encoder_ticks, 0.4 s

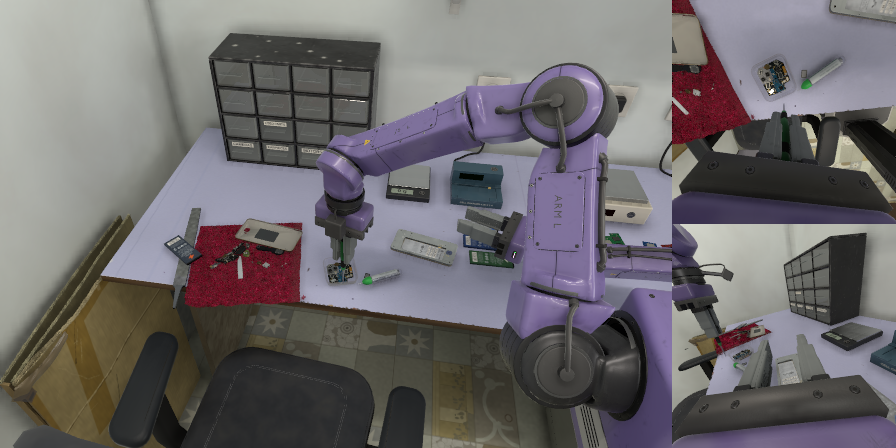R joints 72 1 84 86 -44 23 106, 470 298 119, 37 93 0, 93 -37 0, 36. L joints 143 -3 -58 111 57 -66 105, 345 536 109, 0 0 -100, -30 -96 0, 13. Torso joints 597. Camera -282 448 756, 73 12 -67, 16 -99 0
2870,2063,3004,3027,1548,2312,3254,36,3675,2019,1388,3311,2700,1296,3242,13,597

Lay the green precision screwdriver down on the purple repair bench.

2870,2063,3004,3028,1548,2313,3254,36,3698,2024,1395,3309,2669,1296,3137,0,597
